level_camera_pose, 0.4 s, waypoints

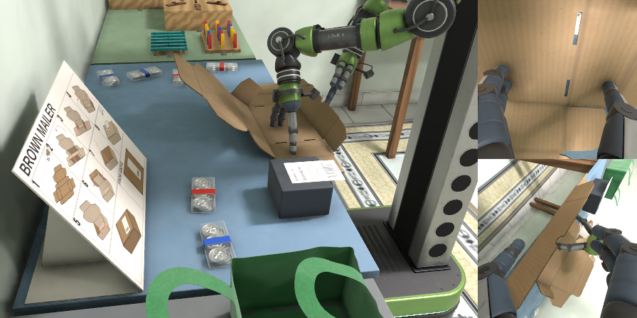R 282 543 1210, -44 49 -75, 7 -82 -57, 95, tips 0 -57 145, 12 56 146, -12 56 146. L 137 600 1063, -2 100 0, 21 0 -98, 126, tips 0 75 145, 12 -75 146, -12 -74 146. Base. Camera 1416, 1 54 84, 100 -2 0
R571636552456549425507418443095t500500500i500500500m500500500 L534650516498600500521500402126t500500500i500500500m500500500 B500500500

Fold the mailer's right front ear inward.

R570638569488573433500432427095i500500501m500500501 L535652516499600498520499402118t500496501i500506502m500503501
